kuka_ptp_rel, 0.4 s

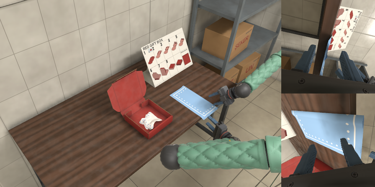R joints 70 51 -99 132 17 -69 5, 650 -125 76, 69 17 -70, -72 4 -70, 51. L joints 63 28 -123 118 -45 -93 23, 597 -23 -3, 97 -26 0, 0 0 100, 51. Torso joints 710. Base. Camera 147 1037 1214, 52 -52 -68, -71 -70 0

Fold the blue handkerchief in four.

R: PTP_REL {A1 -6.33, A2 1.26, A3 -3.14, A4 2.69, A5 -22.02, A6 -3.51, A7 4.96}
